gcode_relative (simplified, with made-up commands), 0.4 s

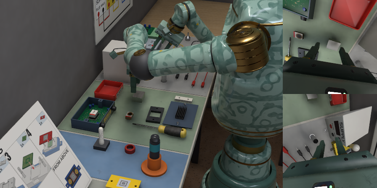R 416 -244 144, 50 0 -87, 87 -2 50, 35. L 459 -58 75, 0 1 -100, 9 -100 -1, 65. Base. Camera 55 1294 900, 23 -82 -52, -96 -27 1

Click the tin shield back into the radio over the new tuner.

T2 G91 G1 X-5.6 Y-16.2 Z-10.2 A0.2 B0.2 C-4.0 S65.2
